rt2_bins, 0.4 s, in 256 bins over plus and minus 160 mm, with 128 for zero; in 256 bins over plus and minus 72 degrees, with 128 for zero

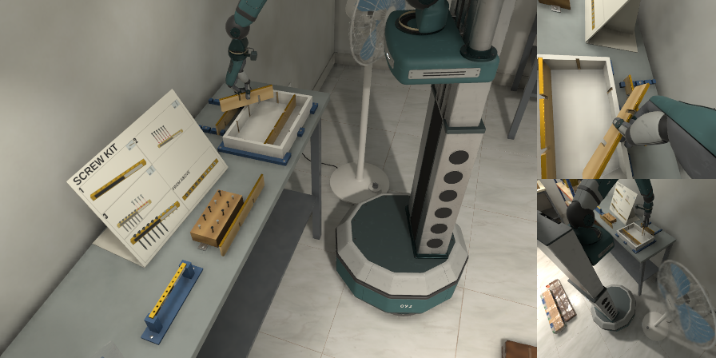R 587 -39 958, -48 -20 -85, 82 26 -52, 0, tips 39 60 115, 19 44 117, 5 43 114. Base. Camera 350 1278 1837, 11 -71 -70, -99 -7 -8

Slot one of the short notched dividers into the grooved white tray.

0 72 137 128 131 133 71 255 128 128 128 128 128 128 128 128 128 128 128 128
